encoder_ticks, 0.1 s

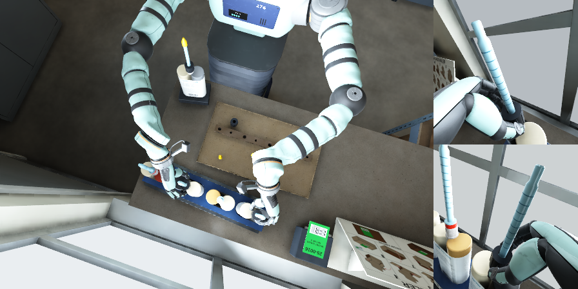R joints 95 32 -68 50 103 -56 56, 713 -21 251, -5 47 -88, 100 9 0, 36, tips 12 16 104, 18 64 106, 4 64 106. L joints 94 47 -74 67 77 -88 141, 728 223 252, 41 -23 -88, -51 -86 0, 36, tips 13 -15 105, 18 -64 106, 4 -63 105. Torso joints 229. Base. Camera 721 90 1061, -20 -7 -98, -31 95 0
3123,2413,1272,2614,3223,1406,2683,36,12,16,104,18,64,106,4,64,106,3112,2581,1202,2813,2924,1042,3654,36,13,-15,105,18,-64,106,4,-63,105,229,0,0,2048

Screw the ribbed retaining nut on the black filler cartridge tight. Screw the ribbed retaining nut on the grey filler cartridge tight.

3123,2412,1272,2611,3223,1406,2683,33,12,18,104,17,61,106,4,61,106,3111,2580,1202,2810,2924,1046,3648,33,13,-18,105,18,-61,106,4,-60,105,229,0,0,2048
